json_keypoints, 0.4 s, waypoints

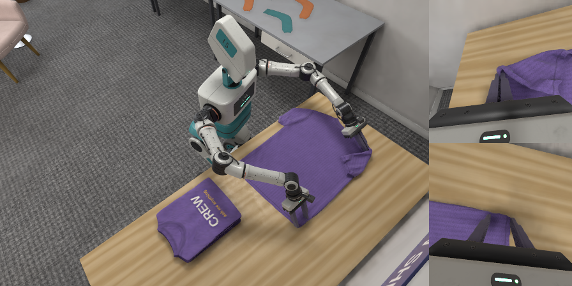R 681 -352 802, 40 -13 -91, -26 -97 2, 56. L 795 193 810, 73 -14 -67, -28 -96 -10, 3. Base. Camera 696 -886 2097, -39 43 -82, 81 58 -8
{"right": {"points": [632.7, -336.8, 910.3, 690.9, -315.4, 800.7, 671.1, -389.2, 802.4]}, "left": {"points": [707.4, 209.4, 889.9, 791.8, 181.4, 808.5, 798.2, 203.7, 810.9]}, "base": [0.0, 0.0, 0.000]}

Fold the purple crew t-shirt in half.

{"right": {"points": [632.6, -336.8, 907.5, 690.8, -315.8, 797.9, 671.3, -388.7, 799.6]}, "left": {"points": [707.5, 209.3, 889.8, 792.3, 182.5, 808.5, 798.1, 202.8, 810.7]}, "base": [0.0, -0.1, 0.000]}
